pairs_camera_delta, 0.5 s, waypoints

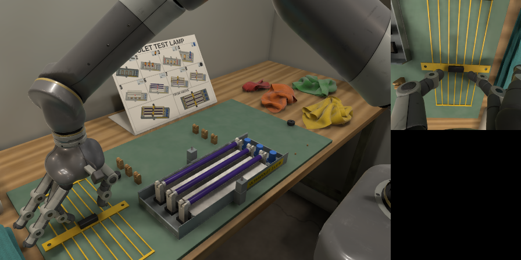R -246 173 686, -2 87 50, -74 32 -59, 54, tips 0 -40 176, 30 125 157, 0 37 178, -30 125 157. Base. Camera 565, 1 -86 -50

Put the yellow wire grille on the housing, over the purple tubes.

position x=-1 y=+23 z=+14 rotation rx=+0.0 ry=+0.0 rz=+0.2 thumb thumb_x=+0 thumb_y=+0 thumb_z=+0 middle middle_x=+0 middle_y=+0 middle_z=+0 ring ring_x=+0 ring_y=+0 ring_z=+0 | base forward=+0 left=+0 turn_left=+0.0
